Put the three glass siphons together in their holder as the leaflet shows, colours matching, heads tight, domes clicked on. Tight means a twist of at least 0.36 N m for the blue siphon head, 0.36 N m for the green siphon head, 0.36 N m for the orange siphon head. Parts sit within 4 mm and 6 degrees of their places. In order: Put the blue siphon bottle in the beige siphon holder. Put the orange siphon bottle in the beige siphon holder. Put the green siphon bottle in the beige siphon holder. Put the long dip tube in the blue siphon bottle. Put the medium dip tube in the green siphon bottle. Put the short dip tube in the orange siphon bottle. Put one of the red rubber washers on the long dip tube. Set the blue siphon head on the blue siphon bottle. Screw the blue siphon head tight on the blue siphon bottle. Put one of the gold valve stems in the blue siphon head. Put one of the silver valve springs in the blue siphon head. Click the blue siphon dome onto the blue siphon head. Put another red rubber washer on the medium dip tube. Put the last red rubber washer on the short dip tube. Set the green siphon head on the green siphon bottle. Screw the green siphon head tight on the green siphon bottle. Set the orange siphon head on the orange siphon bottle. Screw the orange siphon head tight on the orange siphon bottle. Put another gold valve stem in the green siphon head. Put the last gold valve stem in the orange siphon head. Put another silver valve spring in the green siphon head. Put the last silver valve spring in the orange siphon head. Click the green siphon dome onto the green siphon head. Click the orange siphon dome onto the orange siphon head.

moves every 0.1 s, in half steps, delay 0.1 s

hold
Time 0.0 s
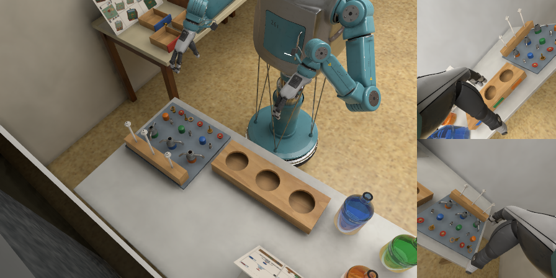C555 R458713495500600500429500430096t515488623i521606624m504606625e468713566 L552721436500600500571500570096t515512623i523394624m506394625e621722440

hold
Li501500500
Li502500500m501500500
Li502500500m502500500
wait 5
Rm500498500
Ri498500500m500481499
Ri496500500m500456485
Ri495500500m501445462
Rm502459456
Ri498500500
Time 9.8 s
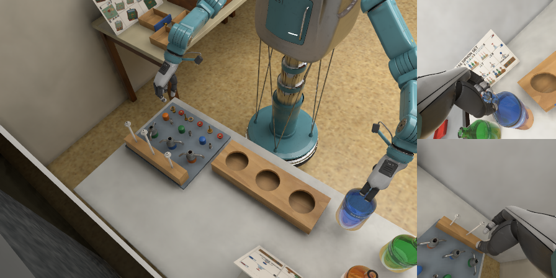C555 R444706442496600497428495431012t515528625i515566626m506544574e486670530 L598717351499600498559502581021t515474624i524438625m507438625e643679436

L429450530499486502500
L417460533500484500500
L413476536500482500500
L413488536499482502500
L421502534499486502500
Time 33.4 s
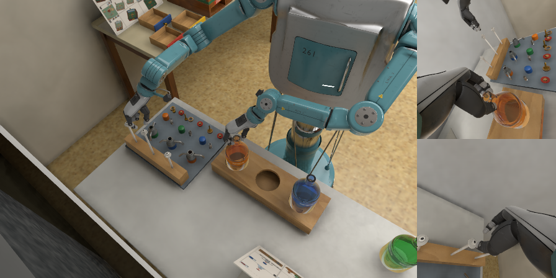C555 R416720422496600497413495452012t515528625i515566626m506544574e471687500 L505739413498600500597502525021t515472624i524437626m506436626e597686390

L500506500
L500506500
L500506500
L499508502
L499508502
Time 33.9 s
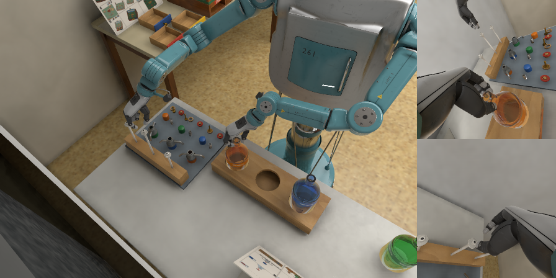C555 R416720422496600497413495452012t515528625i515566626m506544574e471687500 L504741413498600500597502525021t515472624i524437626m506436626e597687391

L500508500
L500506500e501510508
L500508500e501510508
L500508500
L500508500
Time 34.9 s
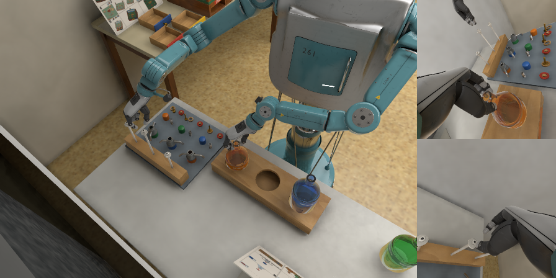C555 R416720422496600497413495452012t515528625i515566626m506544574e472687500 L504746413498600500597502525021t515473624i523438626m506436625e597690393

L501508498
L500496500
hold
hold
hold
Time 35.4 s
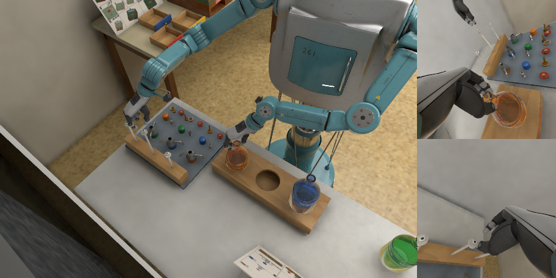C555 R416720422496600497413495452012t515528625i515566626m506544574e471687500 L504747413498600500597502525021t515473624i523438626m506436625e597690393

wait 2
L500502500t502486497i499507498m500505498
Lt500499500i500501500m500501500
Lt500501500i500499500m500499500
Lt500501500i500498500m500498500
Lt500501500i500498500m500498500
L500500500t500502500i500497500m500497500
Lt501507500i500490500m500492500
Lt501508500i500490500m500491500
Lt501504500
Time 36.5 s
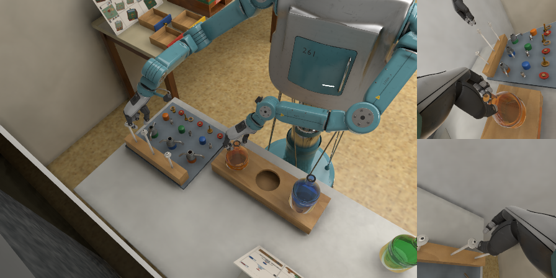C555 R416720422496600497413495452012t515528625i515566626m506544574e471687500 L504747413498600500597502525035t515480624i524430626m506429626e597690393

hold
Lt500499500
hold
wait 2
L500482500
L501462498t500501500i500499500m500499500
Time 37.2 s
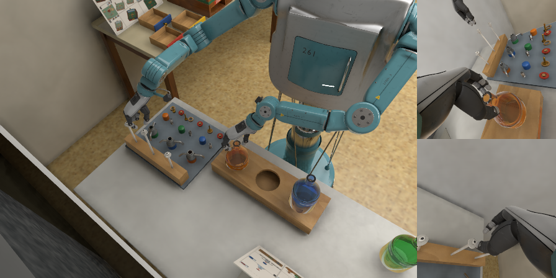C555 R416720422496600497413495452012t515528625i515566626m506544574e471687500 L504745413498600500597502525042t515482624i524425626m506425626e597690393

L505450496
L514448488
L534450470
L558452451
L575460438e570476437
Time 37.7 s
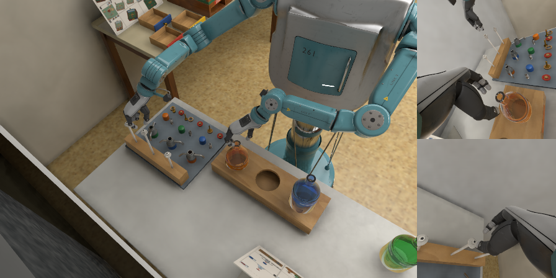C555 R416720422496600497413495452012t515528625i515566626m506544574e471687500 L513731406497600500597503525044t515483624i524424626m506424626e604686385

L581466433
L585472430
L588476430
L588480430
L588482430500500497500
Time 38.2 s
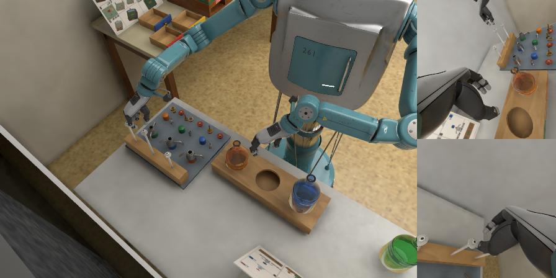C555 R416720422496600497413495452012t515528625i515566626m506544574e472687500 L536724388497600500597503525044t515483624i524424626m506424626e628680372

L588484430
L589486431e599464483
L589488431
L589490431
L589492431
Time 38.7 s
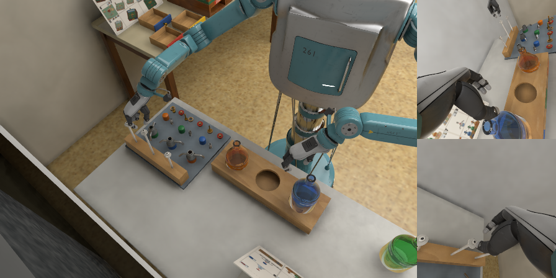C555 R416720422496600497413495452012t515528625i515566626m506544574e472687500 L557721371498600499597502525044t515483624i524424626m506424626e654672369

L591494432
L591496432
L592498431
L592500431501502498500
L591500432
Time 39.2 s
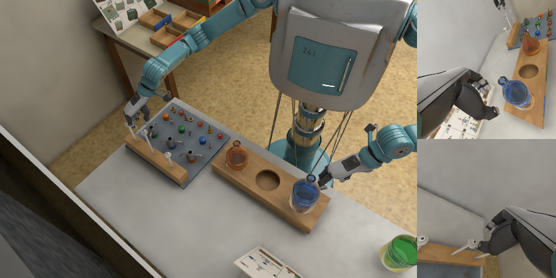C555 R416720422496600497413495452012t515528625i515566626m506544574e472687500 L581720354498600500597502524044t515483624i524424626m506424626e676664374

L590502434
L591504435
L592504434
L592506434
L591510435e522482514
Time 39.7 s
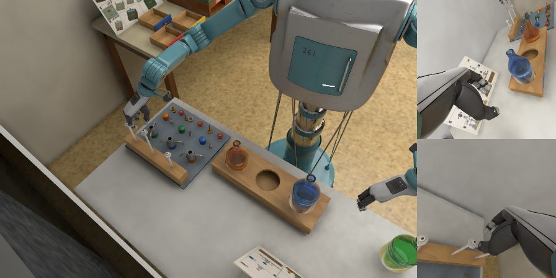C555 R416720422496600497413495452012t515528625i515566626m506544574e472687500 L608721335498600500597501524044t515483624i524424626m506424626e687659381

L591510435498500499500e518488513
L594512435e510496507
L592518438
L580520447
L563520457
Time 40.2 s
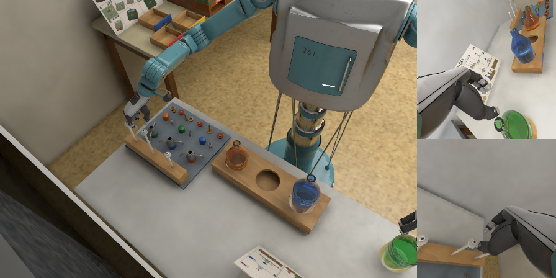C555 R416720422496600497413495452012t515528625i515566626m506544574e472687500 L629725321498600500597502524044t515483624i524424626m506424626e689658382

L539520474
L518520488
L507514497
hold
hold
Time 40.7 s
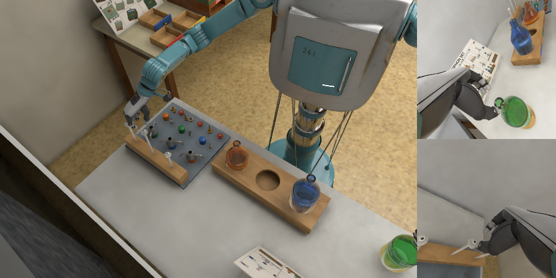C555 R416720422496600497413495452012t515528625i515566626m506544574e472687500 L635729317499600500597501524044t515483624i524424626m506424626e688660382

L500512500
L500524500
L500536500
L502542501
L500540500
L499534502
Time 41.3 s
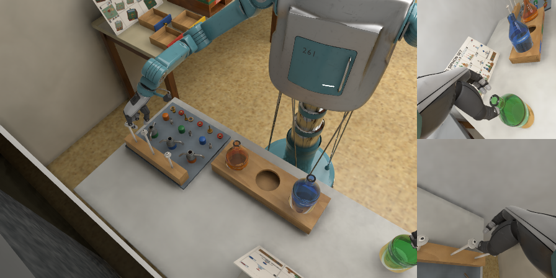C555 R416720422496600497413495452012t515528625i515566626m506544574e471687500 L635736317499600500597501524044t515483624i524424626m506424626e686664381

L500524500
L500518500
L500510500
hold
hold
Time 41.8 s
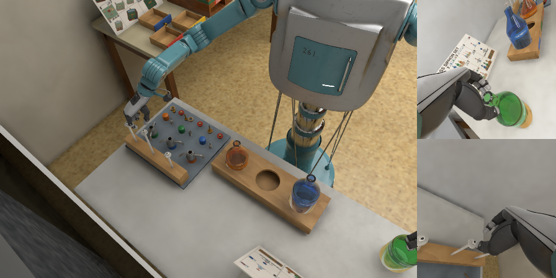C555 R416720422496600497413495452012t515528625i515566626m506544574e471687500 L635741317499600500597501524044t515483624i524424626m506424626e684666381

Lt500497500i500505500m500503500
Lt500495500i500507500m500506500
Lt500495500i500507500
Lt500495500i500507500m500506500
Lt500496500i500507500m500506500
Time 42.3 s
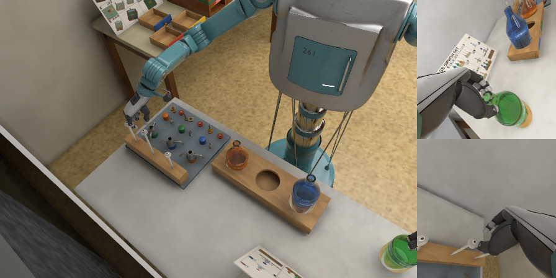C555 R416720422496600497413495452012t515528625i515566626m506544574e472687500 L635741317499600500597501524032t515478624i524432626m506430626e684666381

Lt500496500i500507500m500506500
Lt500496500i500503499m500506499
Lt499500500m500506500
Lt500499500i500504499m500501500
Lt501489497i499509498m500504498
Lt502478494i498513497m500508496
Lt503472491i497516495m500512494
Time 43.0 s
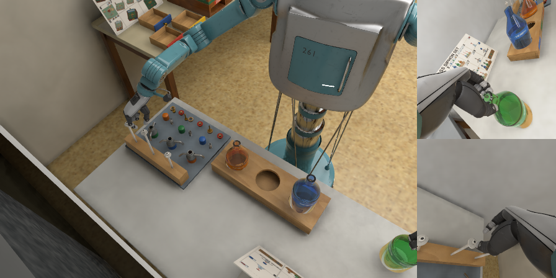C555 R416720422496600497413495452012t515528625i515566626m506544574e472687500 L635741317499600500597501524021t515474624i525438626m506437625e684666381

hold
Li497516494
Lm499512495
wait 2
L500488500
L497474500
L491454499
L484438501499500502500
L476424502
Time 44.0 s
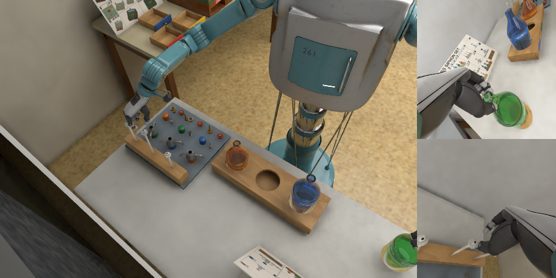C555 R416720422496600497413495452012t515528625i515566626m506544574e471687500 L634734317499600499597501524021t515474624i525438626m506437625e686663381

L466422503
L450424504
L436426506e491478489
L421428507e480480480
L411432510e472486477
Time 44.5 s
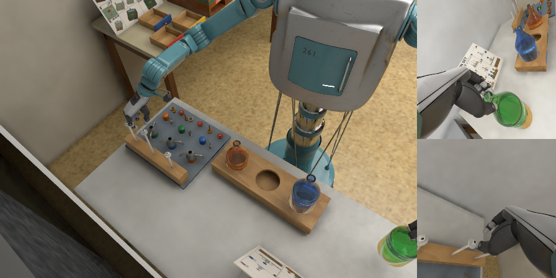C555 R416720422496600497413495452012t515528625i515566626m506544574e471687500 L622718318499600499597501524021t515474624i525438626m506437625e685658379

L402438516e466492475
L399442521e460494474
L396446524e454492472
L397448527e449488471
L398452535e448488473
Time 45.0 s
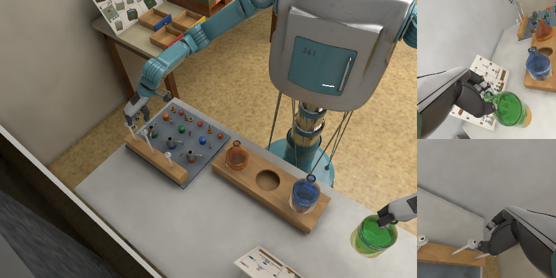C555 R416720422496600497413495452012t515528625i515566626m506544574e472687500 L596703322499600499597501524021t515474624i525438626m506437625e674655371

L400454539t504473491e444490475
L402460543e445488477
L404462547
L405468552
L405470560
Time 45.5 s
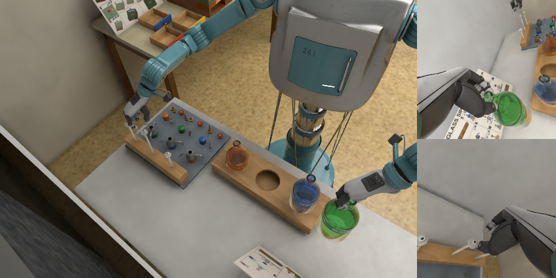C555 R416720422496600497413495452012t515528625i515566626m506544574e471687500 L570694333499600499597501524021t516474624i525438626m506438625e658653365

L408476566
L411482572
L418492579e433492494
L425498587e438492497
L435508594e441496499
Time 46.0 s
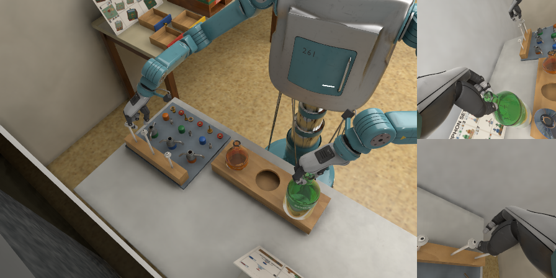C555 R416720422496600497413495452012t515528625i515566626m506544574e471687500 L547691351499600499597501524021t516474625i525438626m506438625e641651363

L447520597
L460534597
L469546594
L479558584
L487568572
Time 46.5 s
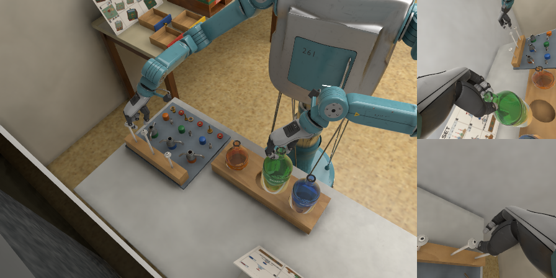C555 R416720422496600497413495452012t515528625i515566626m506544574e471687500 L534702378499600499597501524021t516474625i525438626m506438625e629657364

L492574559
L497574545
L501566530e491538513
L500556520e495528511
L502540511
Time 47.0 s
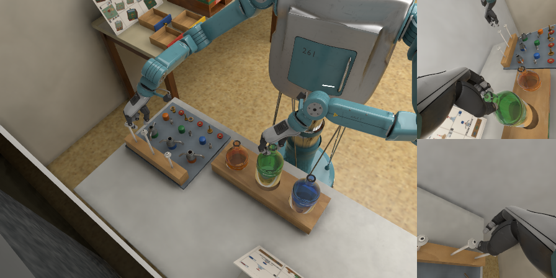C555 R416720422496600497413495452012t515528625i515566626m506544574e471687500 L533719388499600499597501524021t516474625i525438626m506438625e626668367

L501526506
L500510503
hold
hold
hold
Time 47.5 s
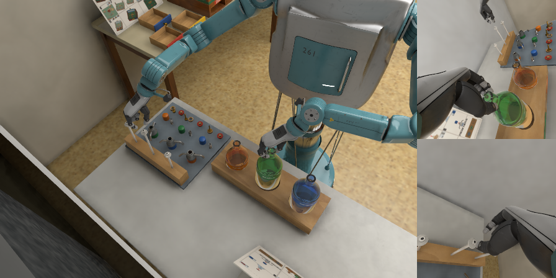C555 R416720422496600497413495452012t515528625i515566626m506544574e472687500 L533725389499600499597501524021t516474625i525438626m506438625e626671368

Lt501473491m499510496
L501498498
L503502500
L503506502
L503506502
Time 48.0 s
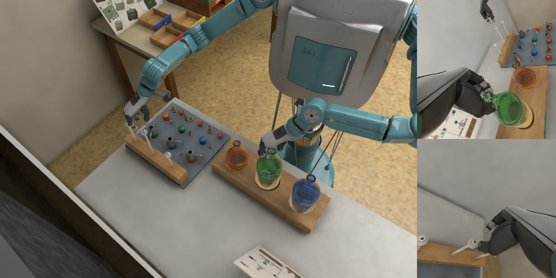C555 R416720422496600497413495452012t515528625i515566626m506544574e472687500 L533726389499600499597502524021t515474624i525438626m505437625e626671368

L502506501
L502506501
L502508501
L500508500
L500508500
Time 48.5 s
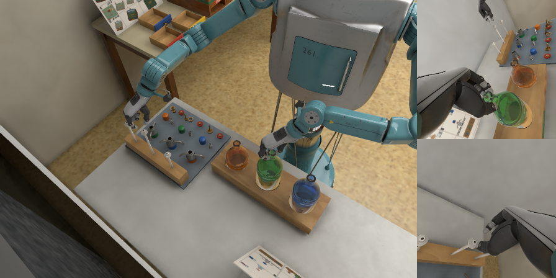C555 R416720422496600497413495452012t515528625i515566626m506544574e472687500 L534729389499600499597501524021t515474624i525438626m505437625e626673369

L499506502
L499506502
L500506500
L500506500
L500506500
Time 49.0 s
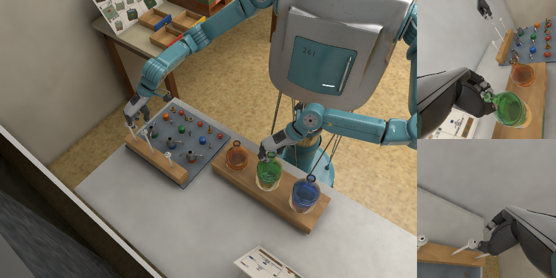C555 R416720422496600497413495452012t515528625i515566626m506544574e472687500 L534732389499600500597501524021t515474624i525438626m505437625e626675370

L500506500
L500506500
L500508500
L500508500
L500506500
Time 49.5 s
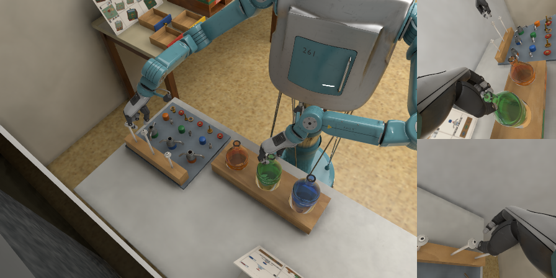C555 R416720422496600497413495452012t515528625i515566626m506544574e472687500 L534735389499600499597501524021t515474624i525438626m505437625e626677370

L500506500
L500506500
L500506500
L499506502
L500508503
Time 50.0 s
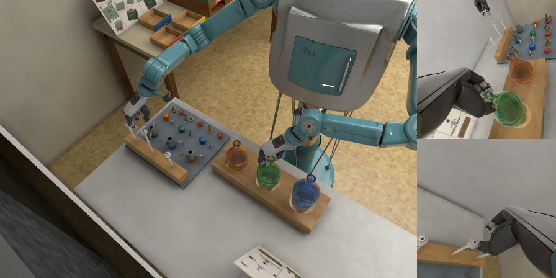C555 R416720422496600497413495452012t515528625i515566626m506544574e472687500 L534738389499600499597501524021t515474624i525438626m505437625e626678371

L500508503
L500506500
L502508501
L500496500
hold
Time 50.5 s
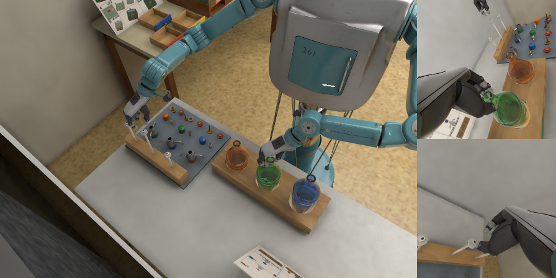C555 R416720422496600497413495452012t515528625i515566626m506544574e472687500 L533739389498600499597502524021t515474624i525438626m505437625e626679372

L500496500
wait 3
L500502500t502477493i497512496m500508496
Lt502482495i498507498
Lt501501502i500483501m501491500
Lt501533500i501454494m501462498
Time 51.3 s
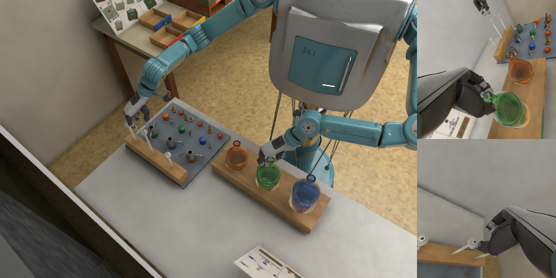C555 R416720422496600497413495452012t515528625i515566626m506544574e472687500 L533739389498600499597502524022t515474624i524437626m505437625e626679372

Lt503553489i501440484m499441488
Lt501554482i498452481m498446483
Lt499534482i496475486
Lt498516489i497490493
Lm500495497
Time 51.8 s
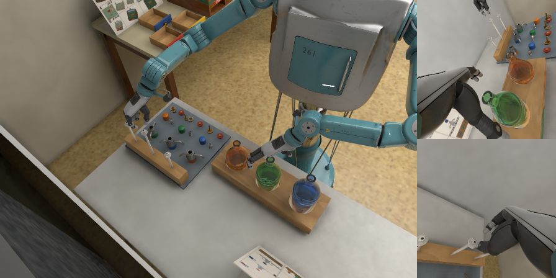C555 R416720422496600497413495452012t515528625i515566626m506544574e472687500 L533739389499600499597502524096t514532611i522373609m504373610e626679372

Lt500502498
R500510500 L502500501t500501498
R500524500
R500536500 Lt500500499
R500538500
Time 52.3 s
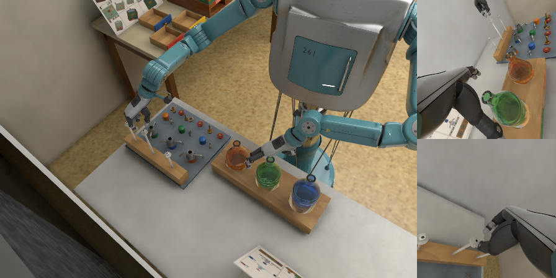C555 R416725422496600497413495452012t515528625i515566626m506544574e472689500 L534739389499600499597502524096t515537606i522370607m504370608e626679372

R500532500
R500522500
R500512500
hold
hold
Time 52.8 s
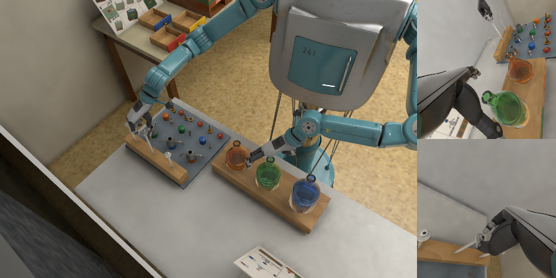C555 R416729422496600497413495452012t515528625i515566626m506544574e474690500 L534739389499600499597502524096t515536606i522370607m504370608e626679372

Rt500503500i500498500
Rt500507500i500495500
Ri500495500
Rt500506500i500494500
Rt500501500i501494500
Rt500503499i500496499
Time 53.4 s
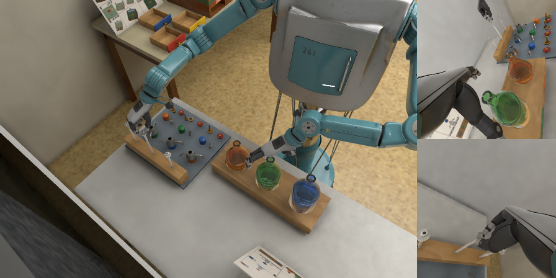C555 R416729422496600497413495452004t515534625i515561626m506543574e474690500 L534739389499600499597502524096t515536606i522370607m504370608e626679372

Rt501507497i501493497m500500497
Rt501509497i501493497
Rt501510497i502491497m500500497
Ri502490497m500500497
Rm500500497
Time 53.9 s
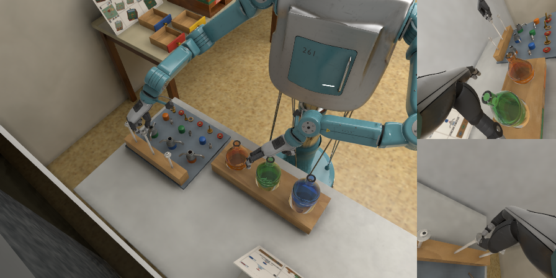C555 R416729422496600497413495452001t515536624i516559625m506544571e474690500 L534739389499600499597502524096t515536606i522370607m504370608e626679372

Rm500500497
Rm500500497
hold
R500494500i501491497m500500497 L500492500
R500478500 L500476500
R500456500t501510497m500500497 L500464500t500496505i499504504m500505504
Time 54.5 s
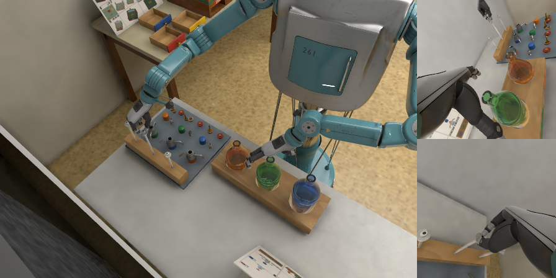C555 R416729422496600497413495452001t515535624i516558625m506544566e473690500 L534738389499600499597502524096t515536606i522370607m504370608e626678371

R500440500 L502460501497502500500t500490509i499510509m500510509
R501432498 L506462502493506500500t500489509i500512510m500512510
R507432497501498498500m500501498 L516470505486512502500t500490507i500513509m500512509
R520432492500494500500 L528480506480518503500t500493504i500508505m500506504
R549434484500490500500 L537488507475522504500t500495503i500505503m500505503
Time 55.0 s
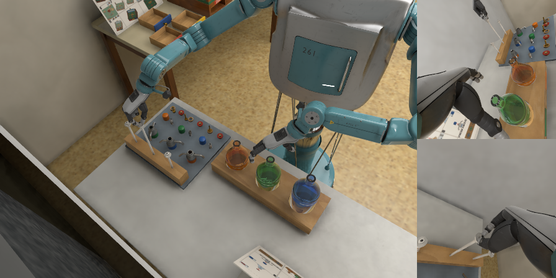C555 R418711422496600497414495450001t515536624i516558625m506545563e470685500 L537728390497599490599505515096t515523617i521385619m504384620e629674369

R574436477500486500500 L538494505474522506500t500496502
R589444473501484498500 L538502505473524507500t500501500i500504502m500503501
R594450469501482498500 L538506505472524504500t500506496i500501500m500501500e535496496
R599456465501480498500 L536508504472524504500t500501500i500499500e534494497
R601460462500476500500 L535508503472524504500t500495502i500502501m500502501
